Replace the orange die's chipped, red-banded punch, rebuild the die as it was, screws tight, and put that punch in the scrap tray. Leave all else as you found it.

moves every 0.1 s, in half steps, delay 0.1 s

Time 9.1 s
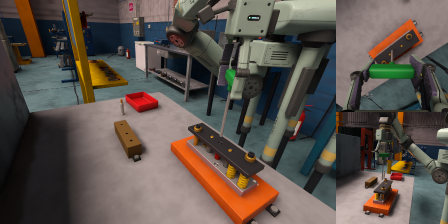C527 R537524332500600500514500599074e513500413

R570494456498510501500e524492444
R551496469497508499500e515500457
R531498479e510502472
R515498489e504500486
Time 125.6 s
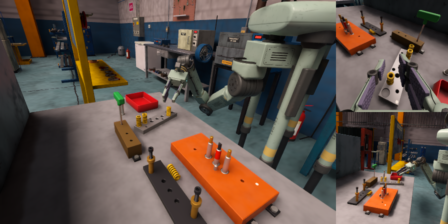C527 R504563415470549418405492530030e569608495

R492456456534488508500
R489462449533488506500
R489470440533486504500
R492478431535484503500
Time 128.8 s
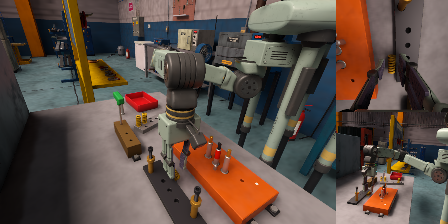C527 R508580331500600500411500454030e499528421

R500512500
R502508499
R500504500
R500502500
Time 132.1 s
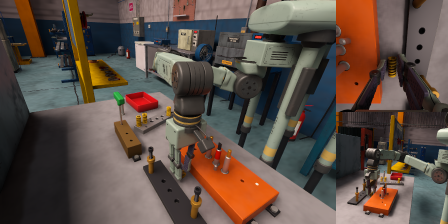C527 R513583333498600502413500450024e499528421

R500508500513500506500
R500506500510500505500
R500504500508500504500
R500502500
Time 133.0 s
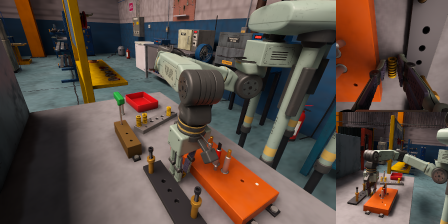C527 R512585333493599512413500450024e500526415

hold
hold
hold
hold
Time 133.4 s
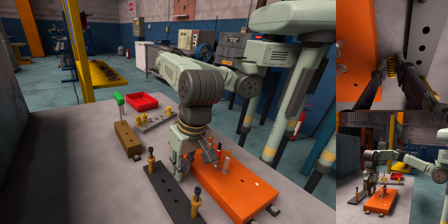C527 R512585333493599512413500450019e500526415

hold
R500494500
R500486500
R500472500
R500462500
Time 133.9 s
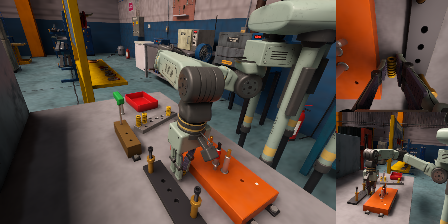C527 R512583333493599512413500450019e501526415

R500454500
R500448500496502501500
R501444504492504502500
R501444508487506504500e503482528
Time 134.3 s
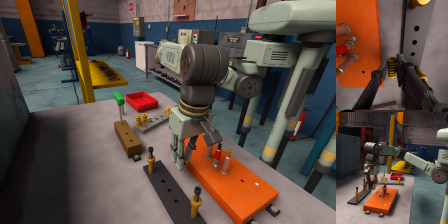C527 R512572333493599510413499451019e502521416

R499446515481510506500
R497450524477512506500
R497460535473514507500
R495468544470516506500
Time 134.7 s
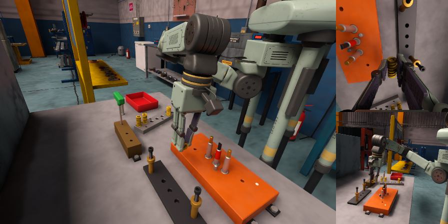C527 R512561337488599496410488458019e503517425

R493480555468516504500
R488490565467514502500
R484496579465514503500
R483498588467514502500
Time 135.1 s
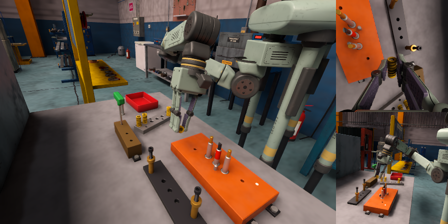C527 R510558350483595473407476473019e504521449

R481500595467516502500e546584641
R479500597466514500500
R477500596466514499500
R479498595468514498500
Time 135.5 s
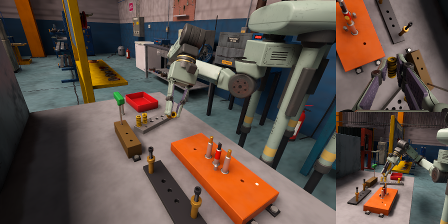C527 R506557370478585452405470491019e514538480

R481498595468512498500
R481498595466512499500
R484500592465510497500
R488500586467510496500
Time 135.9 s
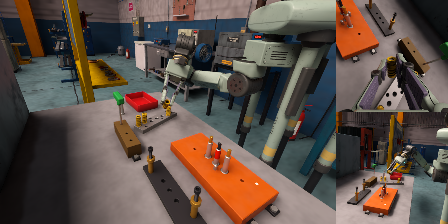C527 R502557388474572436405471505019e535564500

R493498580467510496500
R496498577467508494500
R501500573464508493500
R507502567464506493500
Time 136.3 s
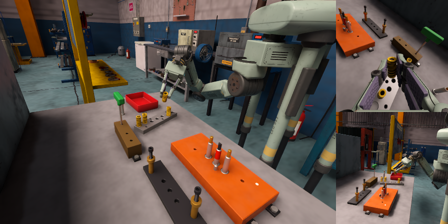C527 R500557408471552420405478521019e556589503

R515504558464506493500
R519508546466504492500
R523516537468504492500
R523520526472502492500
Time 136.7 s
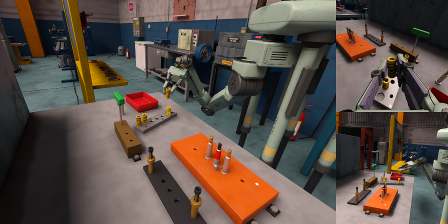C527 R504558420469530410405490529019e572610494

R523522518475502495500
R521524512482500495500
R517526507489500497500
R514530504493500498500
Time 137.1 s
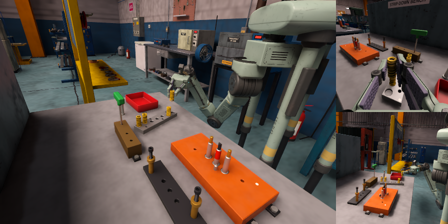C527 R508563424469516406405499532019e581624479

R509530501
R503528501
R501526502
R500524500
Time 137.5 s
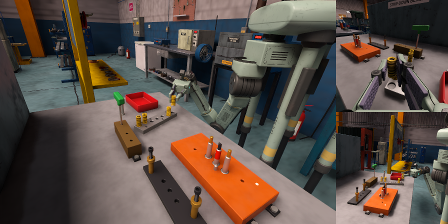C527 R510569424468513406405500532019e584631469

R500522500
R500518500
R500512500
R500508500
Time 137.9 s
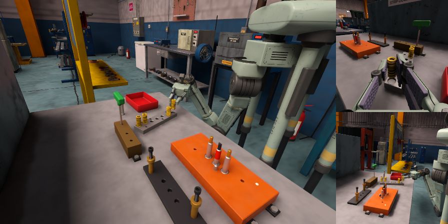C527 R510573424468514406405500532019e585634463

R500504500
hold
hold
R499508498499500498500
R499518498
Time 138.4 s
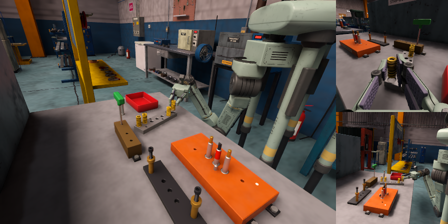C527 R510574424469514406405500532019e585634462

R499520498
R500516500
R500512500
R500510500502500499500
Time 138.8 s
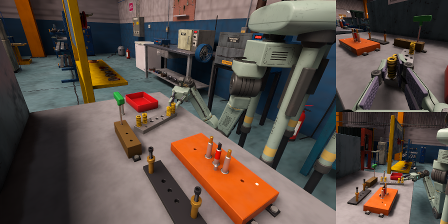C527 R510577424469514406405500532019e585636457

R500506500
R500502500
hold
hold
R500500500500500500513
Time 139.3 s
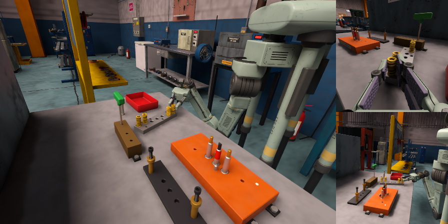C527 R510579424469514406405500532019e585637455

hold
hold
hold
hold
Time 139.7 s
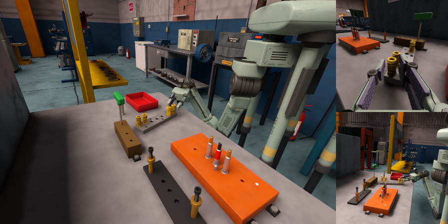C527 R510579424469514406405500532032e585637455

hold
R500496500
R500490500
R500482500
R500472500
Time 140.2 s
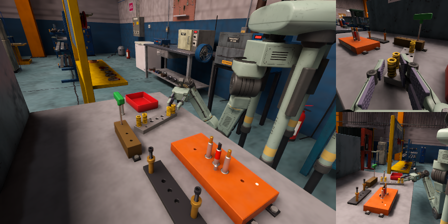C527 R510578424469514406405500532032e585636457

R500464500504498501500
R500456500511498503500
R497450497520498504500
R495448491527498506500
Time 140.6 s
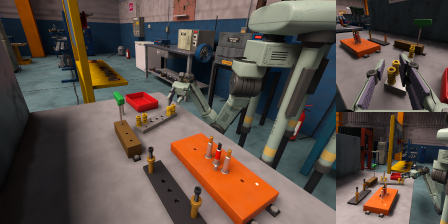C527 R510571424470518407405499531032e584630470

R494448483534496508500
R493450477539492508500
R492454469540490508500
R491460461540490508500
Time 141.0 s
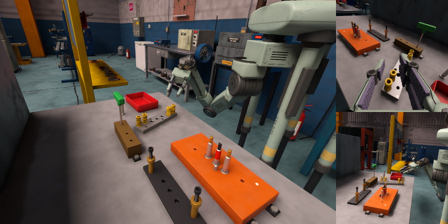C527 R509560421472540413404487525032e574609495

R494468449542488507500
R500478441542486507500
R505490433540486506500
R512498429539484504500
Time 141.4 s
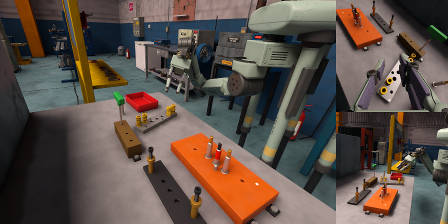C527 R507553410476564427403476510032e556579507

R521502422540482501500
R526502418540482501500
R530502419538482500500
R534502417537480498500
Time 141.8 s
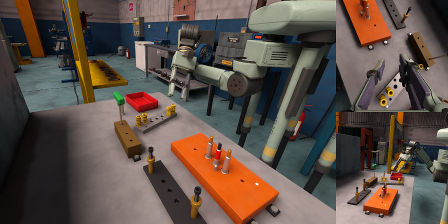C527 R511553394483583447404474490032e535550502

R538502416537480498500
R543502414539480496500
R543500414536478494500
R543500414534478493500
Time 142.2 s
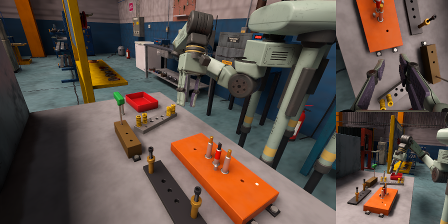C527 R520553376490595472407482470032e518523479

R545500412531480492500e446458343
R542500415525484494500e457482350
R538504418519488494500e475484367
R535506426511492496500e482500388
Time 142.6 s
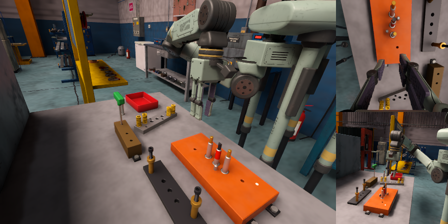C527 R529553358498600494412495454032e507512447

R528508438506496498500e483518409
R522516446e490514432
R517522455e495508453
R513524464
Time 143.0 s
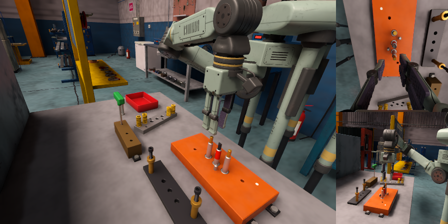C527 R534554345500600501413500450032e505513426

R506528475
R503530484
R502532493
R501532497
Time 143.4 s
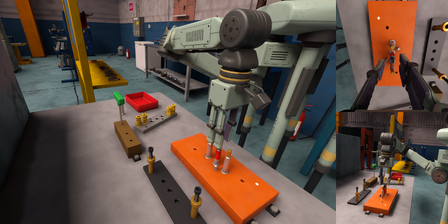C527 R537561338500600500413500450032e504514421

R500532500
R500530500
R500526500
R500522500
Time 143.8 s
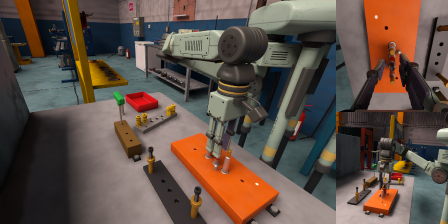C527 R537568337500600500413500450032e503517420

R500516500
R500512500
R500508500
R500506500
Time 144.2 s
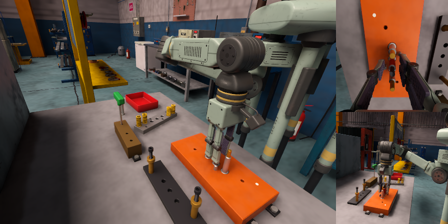C527 R537571337500600500413500450032e502519420

hold
hold
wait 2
R500500500500500500468
hold
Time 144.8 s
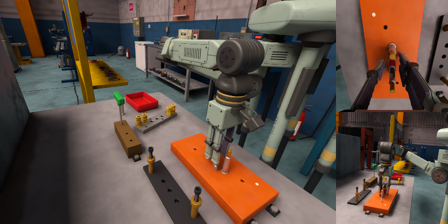C527 R537572337500600500413500450032e502519420

hold
hold
hold
hold
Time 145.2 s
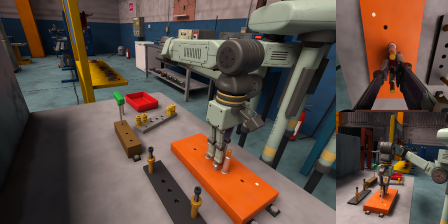C527 R537572337500600500413500450013e502519420

hold
hold
R500492500
R500480500
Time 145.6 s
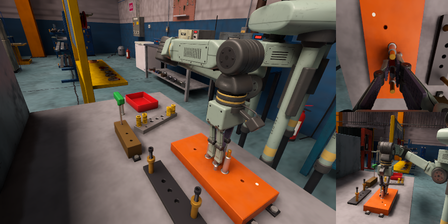C527 R537572337500600500413500450012e502519420

R500456500
R501432502
R500414500
R500414500
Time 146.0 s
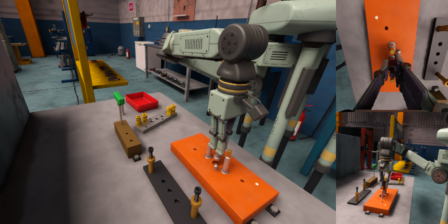C527 R537566337500600500413500450012e504515421

R497428505
R492450515
R480468534
R464482558
